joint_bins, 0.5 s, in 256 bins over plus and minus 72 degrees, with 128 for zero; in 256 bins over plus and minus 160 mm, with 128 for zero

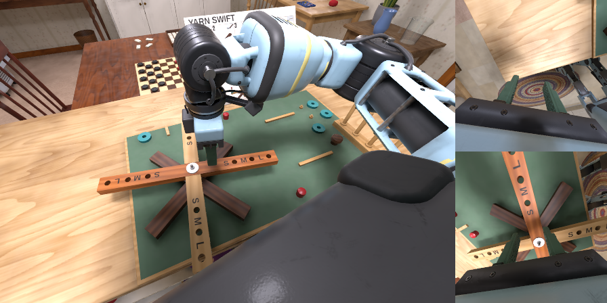R joints 116 38 -78 116 -89 100 10, 443 -140 937, 1 0 -100, -93 37 -1, 48. L joints 137 71 -86 118 105 -105 10, 416 355 1025, 0 0 -100, -63 -77 0, 50. Torso joints 373. Base. Head -30 51. Camera 192 -38 1268, 54 -32 -78, -51 -86 0

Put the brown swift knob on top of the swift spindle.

124 166 130 142 129 125 97 112 128 128 128 128 128 128 128 117 128 128 128 128 128 128
